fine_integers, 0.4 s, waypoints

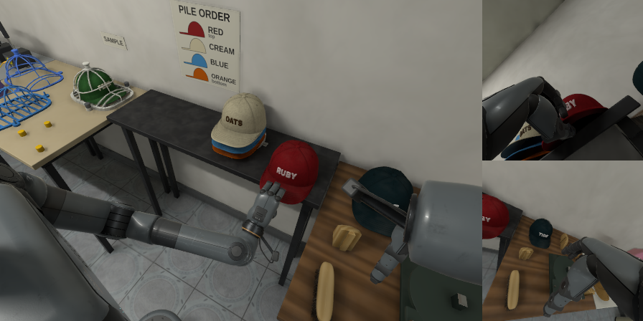R 455 -376 284, 0 1 -100, 97 -25 0, 96, tips 17 -13 122, 29 106 123, 6 107 125, -18 107 121. L 624 -80 38, 96 18 -21, -22 2 -98, 9, tips 17 -12 124, 23 -36 107, 6 -39 105, -12 -36 101. Base. Camera 156 -299 656, 55 45 -70, 64 -77 1
45534,-37617,28365,-24799,-19184,-49,9600,1686,-1270,12194,2906,10597,12349,560,10700,12461,-1797,10680,12108,62370,-7987,3827,-14175,12447,-9395,879,1663,-1224,12363,2295,-3631,10684,560,-3874,10515,-1202,-3637,10132,0,0,0

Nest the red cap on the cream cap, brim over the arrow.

45518,-37586,28371,-24796,-19185,-46,9600,1682,-1267,12195,2905,10593,12350,560,10697,12462,-1797,10676,12109,62303,-8038,4023,-13244,11698,-10021,936,1678,-1262,12366,2304,-3636,10738,560,-3803,10439,-1200,-3619,10122,8,1,0
